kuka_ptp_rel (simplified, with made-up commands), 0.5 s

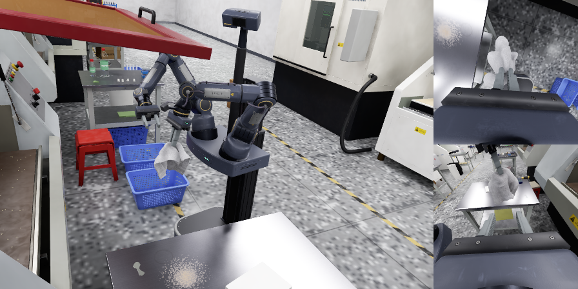R joints 7 27 15 107 61 47 -121, 472 7 1091, 16 93 -34, 99 -17 0, 46. L joints 43 26 69 90 -49 77 31, 499 249 1111, 26 0 -97, 1 -100 0, 8. Torso joints 523. Camera 1095 1296 1686, -56 -71 -43, -81 58 9

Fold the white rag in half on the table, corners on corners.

L: PTP_REL {A1 -0.07, A2 0.10, A3 -0.03, A4 -0.08, A5 -0.01, A6 0.09, A7 -0.16}
L: GRIP(5.0)
